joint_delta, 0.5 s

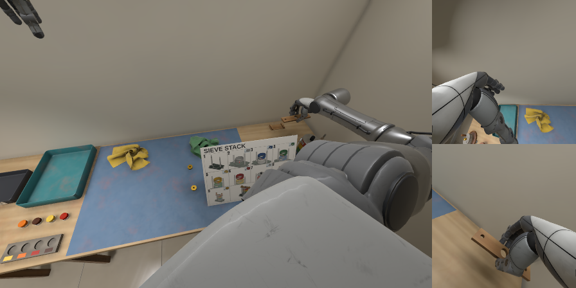R joints -41 61 28 94 65 -38 7, 288 -818 189, 6 -4 -100, 90 -44 7, 29, tips 15 27 134, 25 73 135, 7 72 135, -11 72 131. L joints 106 29 -61 83 71 -98 73, 692 -61 670, 0 0 -100, -100 0 0, 104, tips 9 10 133, 25 -112 135, 6 -113 135, -11 -113 131. Torso joints 891. Base. Head -43 52. Camera 109 -56 783, 45 -42 -79, -69 -73 0

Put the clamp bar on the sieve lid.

R370361634653486442472485t501520495i499489497m500495498r500497499 L499499499499498502500500 T501 B500500500
